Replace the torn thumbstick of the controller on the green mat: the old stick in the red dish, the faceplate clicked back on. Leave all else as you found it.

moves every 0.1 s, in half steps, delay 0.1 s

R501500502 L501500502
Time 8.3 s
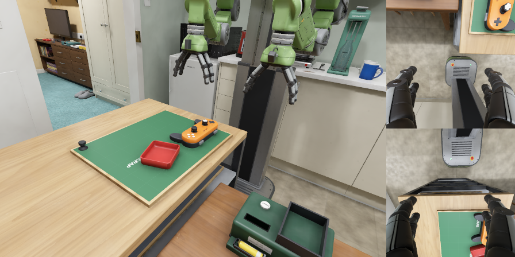C528 R500552456500600500583500444126t518426647i518574647m482574647r482426647e527517522 L563552416500600500417500556126t518574647i518426647m482426647r482574647e611516471

B504500503
B515499511
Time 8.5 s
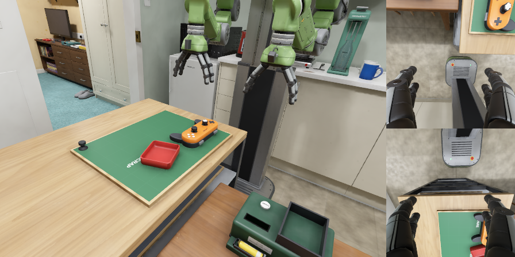C528 R500552455500600500583500444126t518426647i518574647m482574647r482426647e526517522 L563552416500600500417500556126t518574647i518426647m482426647r482574647e611516470

B529498520
B540498528
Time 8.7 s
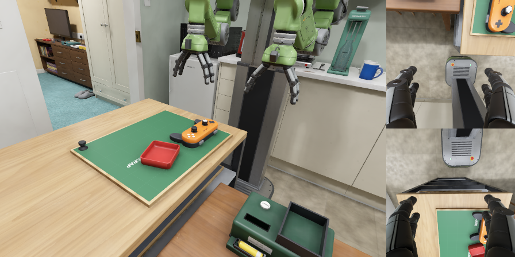C528 R499552450500600499584500446126t518426647i518574647m482574647r482426647e523517516 L564552413500600499415500553126t518574647i518426647m482426647r482574647e609516467

B545499531
B544499531
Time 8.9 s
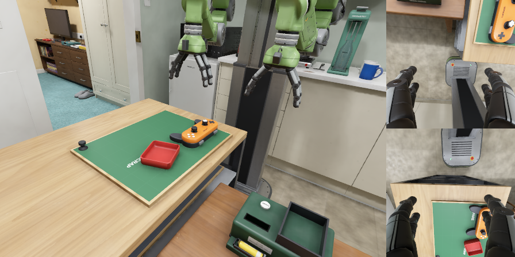C528 R496552437500600500587500450126t518426647i518574647m482574647r482426647e517518505 L561552403500600500413500549126t518574647i518426647m482426647r482574647e605516460

B537498525
B524499517
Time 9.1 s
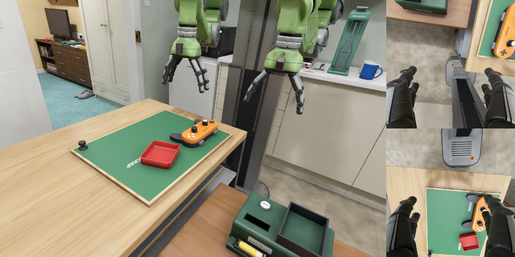C528 R493553425501600501589500454126t518426647i518574647m482574647r482426647e512517496 L560553393501600501411500546126t518574647i518426647m482426647r482574647e602516455

hold
hold
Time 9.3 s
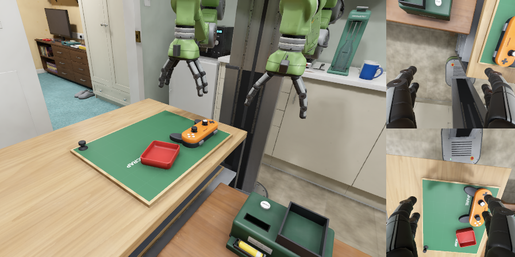C528 R493553422501600501589500455126t518426647i518574647m482574647r482426647e511517494 L560553391500600501410500544126t518574647i518426647m482426647r482574647e602516453

hold
hold
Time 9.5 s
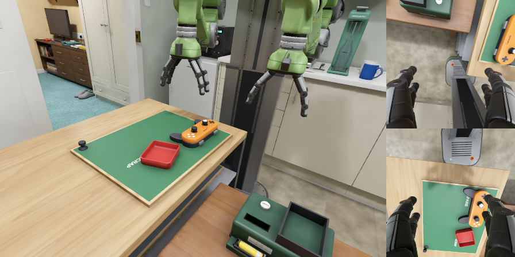C528 R494552425500600500589500455126t518426647i518574647m482574647r482426647e511517494 L562552394500600500410500545126t518574647i518426647m482426647r482574647e602516454

L495502492
hold
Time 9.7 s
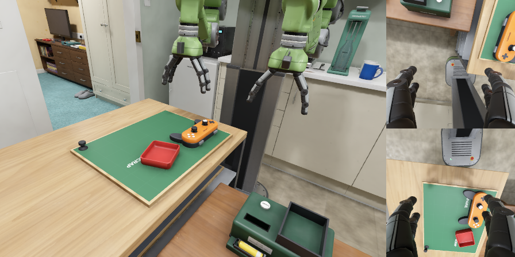C528 R494552425500600500589500455126t518426647i518574647m482574647r482426647e511517494 L562552394500600500411500545126t518574647i518426647m482426647r482574647e602516453

hold
hold
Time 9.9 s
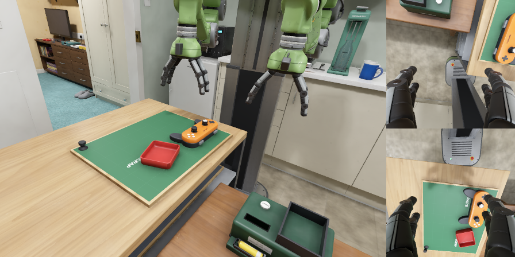C528 R493553423500600500589500455126t518426647i518574647m482574647r482426647e511517493 L561553393500600500410500545126t518574647i518426647m482426647r482574647e601516453

hold
hold
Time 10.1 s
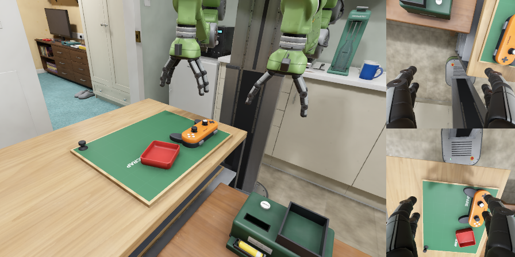C528 R493552423500600500589500455126t518426647i518574647m482574647r482426647e511517493 L561552393500600500410500545126t518574647i518426647m482426647r482574647e601515453

R505504504500504500500t500503500i500497500m500497500r500503500 L480504505500502500500t500497500i500504500m500504500r500496500
R508510505500510500500t500509500i500491500m500491500r500509500 L454510502500504500500t500491500i500509500m500509500r500491500
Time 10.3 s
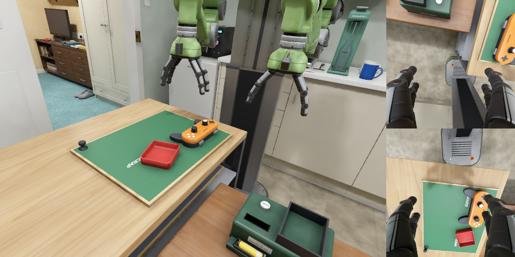C528 R494553424500600500589500454126t518427647i518573647m482573647r482427647e511518493 L559553394500600500411500545126t518573647i518427647m482427647r482573647e601516452

R510514505500514500500t500512500i500488500m500488500r500512500 L436514502500504500500t500488500i500512500m500512500r500488500
R511516507500516500500t500510500i500489500m500489500r500511500 L427514503500504500500t500490500i500511500m500511500r500489500
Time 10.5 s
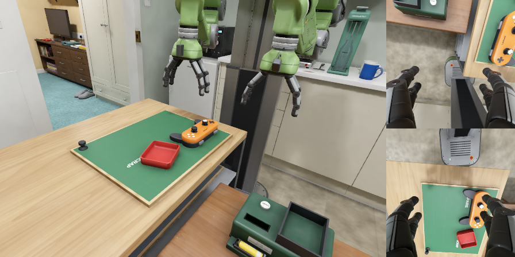C528 R495554425500600500586500449114t518435647i518565647m482565647r482435647e511519495 L553554394501600500411500546115t518566647i518435647m482435647r482565647e599517449

R512516509500518500500t500507500i500489500m500489500r500511500 L424514507500506500500t500492500i500511500m500511500r500489500
R515516512500518500500t500506500i500496500m500496500r500504500 L425514509499506503500t500494500i500511500m500511500r500489500
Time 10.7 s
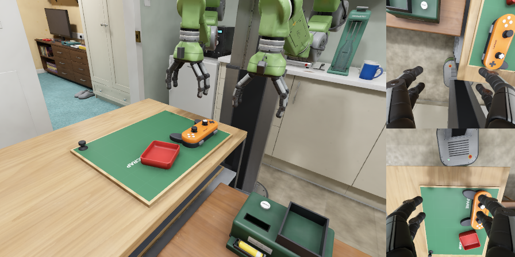C528 R496556425500600500583500444103t518440647i518559647m482559647r482441647e511521496 L544556394501600500412501548103t518560647i518441647m482441647r482559647e595518446

R517516513500518500500t500505500i500496500m500496500r500504500e502508515 L424514510499506503500t500495500i500504500m500504500r500496500
R516516511500518500500t500504500i500501500m500501500r500499500 L423514508499506503500t500494500i500504500m500504500r500496500e458506474
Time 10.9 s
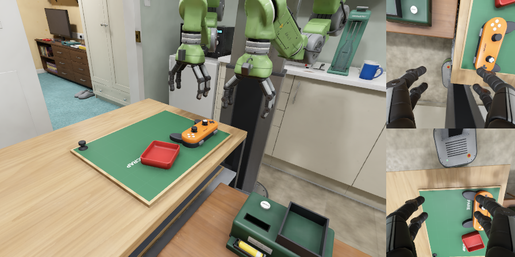C528 R498558426500600500579500438097t518444647i518557647m482557647r482443647e512523497 L536558395501600500413501550094t518556647i518447647m482447647r482553647e591520442

R515516509500518500500t500509501i500478500m500478500r500522500e501504506 L423514505499506503500t500497500i500501500m500501500r500499500e457498477
R514514508500516500500t500498500i500499500m500499500r500501500e501500506 L426514506499506503500t500490501i500523499m500523499r500477499e456500478
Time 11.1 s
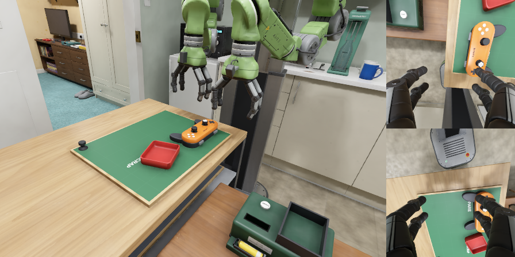C528 R499560427500600500574500433090t518447647i518553647m482553647r482447647e512523498 L528559395501600500415501552090t518553647i518447647m482447647r482553647e586520440

R512514509500514500500t500501500i500499500m500499500r500501500 L429514507t500501500i500501500m500501500r500499500
R510512508497512499500t500498499i500507499m500507499r500493499 L433514506499504503500t500499500i500502500m500502500r500498500
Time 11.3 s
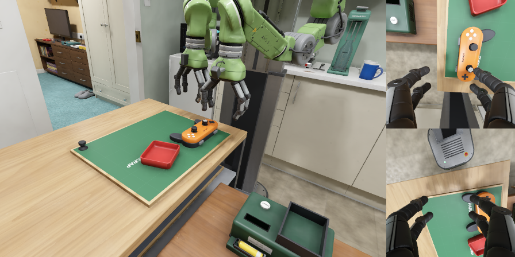C528 R501561428500600500571501429088t518446647i518550648m482550648r482450648e512524500 L520561396501600500415501553074t518549648i518459647m482459647r482541647e580520437

R509508506497508499500i500503499m500503499r500497499 L447510505499504503500t500501499i500491500m500491500r500509500
R508506505500506500500 L458506505499504503500
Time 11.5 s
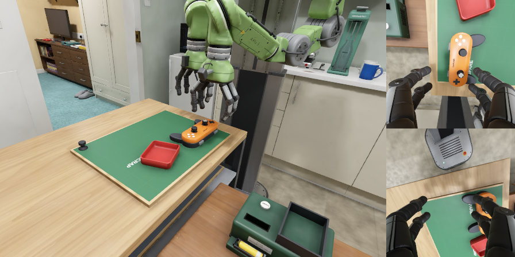C528 R501562428500600499568500427089t518447647i518552647m482552647r482448647e512526501 L513563396501600500416501555082t518551647i518453647m482453647r482547647e576520436

R508504505500506500500 L472504504
R507502503500504500500e500494504 L480504503
